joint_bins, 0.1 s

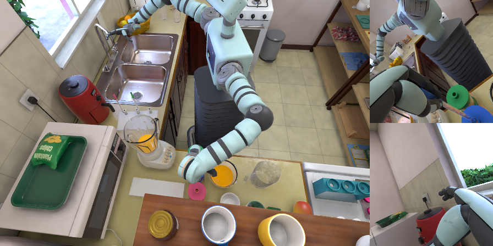R joints 92 66 -125 68 -98 -72 -45, 585 -261 1274, 0 98 -19, 94 7 35, 81, tips 13 -31 89, 18 110 90, 3 110 91. L joints 54 116 -74 84 -73 123 16, 234 540 1226, -5 -7 -100, 16 98 -8, 2, tips 13 -32 104, 20 -43 105, 5 -48 105. Torso joints 417. Base. Camera 289 850 2026, -3 -52 -85, -99 13 -5

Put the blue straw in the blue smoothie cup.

128 128 128 128 128 128 128 255 128 128 128 128 128 128 128 128 128 126 126 125 128 132 121 128 0 128 128 128 128 128 128 128 128 128 128 128 128 128
